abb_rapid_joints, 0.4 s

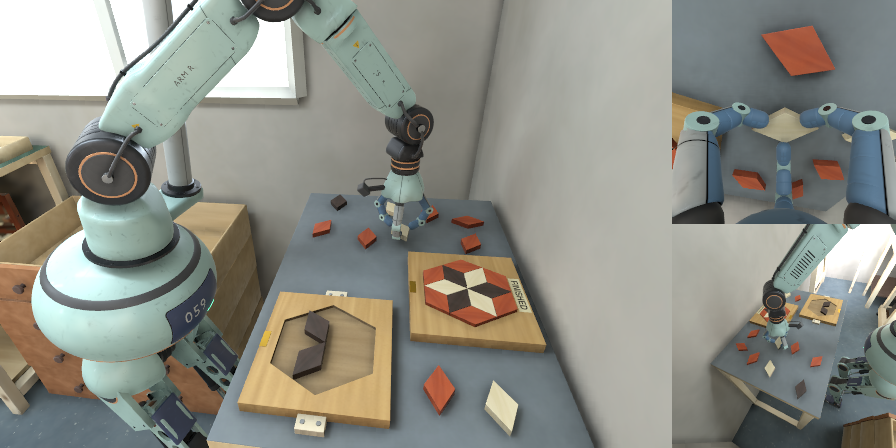R joints -35 36 98 -7 40 -52, 411 300 26, -1 0 -100, -3 100 0, 40, tips 0 -27 132, 24 13 132, -25 14 133. Torso joints 274. Base. Camera 522 -455 509, -28 80 -53, 95 32 -2
MoveAbsJ [-34.7,36.1,97.6,-7.0,40.3,-51.7], vmax, fine, tool0;
g_MoveTo 39.6;
Set_thumb [0.0,-26.9,132.3];
Set_index [24.1,13.5,132.3];
Set_middle [-25.2,14.1,133.0];
Set_torso [274.3];
Set_base [0.0,0.0,0.0];

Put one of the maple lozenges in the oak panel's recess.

MoveAbsJ [-30.0,29.5,104.6,-6.2,39.4,-58.6], vmax, fine, tool0;
g_MoveTo 24.5;
Set_thumb [0.0,-26.2,131.7];
Set_index [21.9,12.5,131.3];
Set_middle [-21.2,12.1,131.5];
Set_base [0.1,-0.1,0.0];
